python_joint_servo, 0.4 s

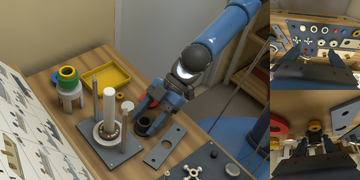R joints -18 3 80 -14 -39 19, 588 -87 29, 71 7 -70, -10 100 0, 56. L joints 1 0 123 0 -107 -1, 467 221 184, 28 0 -96, 0 100 0, 94. Torso joints 757. Base. Camera 916 297 703, -41 -54 -73, -84 54 6
right.servo_j([-0.312, 0.057, 1.395, -0.238, -0.688, 0.337])
right.gripper.move(0.056)
left.servo_j([0.017, 0.003, 2.139, 0.005, -1.863, -0.017])
left.gripper.move(0.094)
torso.move(0.757)
base.move(0.000, 0.000, 0.000)

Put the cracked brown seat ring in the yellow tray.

right.servo_j([-0.317, 0.033, 1.446, -0.236, -0.717, 0.335])
left.servo_j([0.017, 0.002, 2.141, 0.005, -1.863, -0.017])
